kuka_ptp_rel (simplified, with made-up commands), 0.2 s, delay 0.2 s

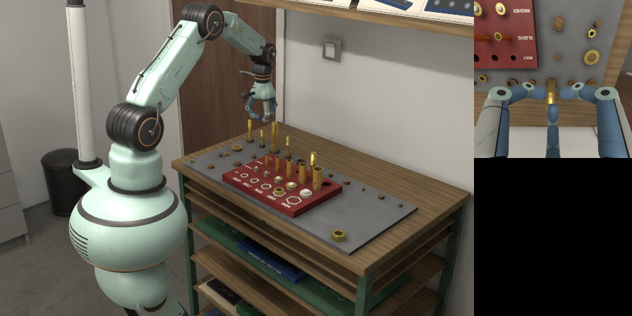R joints -11 40 79 -2 56 -48, 578 112 982, 0 -1 -100, 50 87 -1, 24, tips 0 -20 133, 17 10 133, -17 10 133. Torso joints 310. Base. Camera -628 -1162 1681, 58 69 -44, 76 -65 -3

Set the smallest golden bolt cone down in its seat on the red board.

PTP_REL {A1 0.06, A2 -0.02, A3 0.03, A4 0.04, A5 -0.02, A6 -0.08}
SET_base({forward 0.0, left 16.5, turn_left 0.00})
